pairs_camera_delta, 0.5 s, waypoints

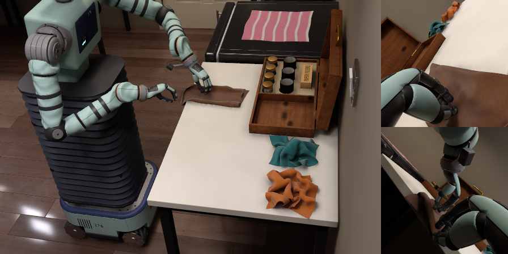R -74 -113 1876, 66 50 57, 72 -63 -29, 5, tips 13 31 105, 18 48 105, 3 48 106. L 55 -145 1889, 20 82 54, -72 -25 65, 6, tips 14 -30 104, 17 -49 105, 3 -49 106. Base. Camera 1087, -10 -77 -62

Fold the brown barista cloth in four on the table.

R: position x=+0 y=+0 z=+0 grip=-1 thumb thumb_x=+0 thumb_y=+0 thumb_z=+0 index index_x=+0 index_y=-1 index_z=+0 middle middle_x=+0 middle_y=+0 middle_z=+0 | L: position x=+7 y=+1 z=-2 rotation rx=+0.0 ry=-2.3 rz=-1.7 grip=+1 thumb thumb_x=-1 thumb_y=+1 thumb_z=+0 index index_x=+0 index_y=+1 index_z=+0 middle middle_x=+0 middle_y=+0 middle_z=+0 | base forward=+0 left=+0 turn_left=+0.0
